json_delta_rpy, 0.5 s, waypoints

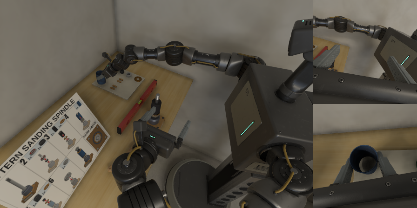R 869 -330 75, 71 -6 -70, -9 -100 0, 53. L 431 150 400, -37 -93 -7, -92 36 14, 110. Camera 473 477 829, 1 -66 -75, -98 -15 11

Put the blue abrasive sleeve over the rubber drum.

{"right": {"position": {"x": -93.6, "y": 57.3, "z": 94.0}, "rotation": {"roll": 0.0, "pitch": 0.2, "yaw": 15.5}, "grip": 0.35}, "left": {"position": {"x": -0.4, "y": -0.3, "z": 0.2}}}
